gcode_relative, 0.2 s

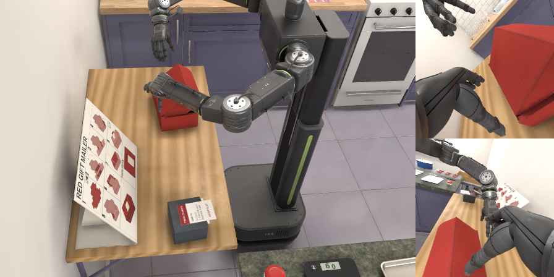R 502 -52 256, -32 30 -90, 39 91 17, 81, tips 12 -10 103, 18 89 104, 3 89 106, -10 90 102, -23 87 86. L 560 90 144, 9 -10 -99, -18 98 -11, 81, tips 13 10 103, 18 -89 104, 3 -90 105, -11 -90 102, -24 -88 86. Base. Camera 565 1305 1200, -12 -68 -72, -99 12 5

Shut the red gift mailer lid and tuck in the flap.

T1 G91 G1 X-5.8 Y39.9 Z0.5 A-4.1 B4.5 C-3.3 S80.6
T2 G91 G1 X6.9 Y-9.3 Z-28.9 A2.3 B-0.7 C-0.4 S80.6
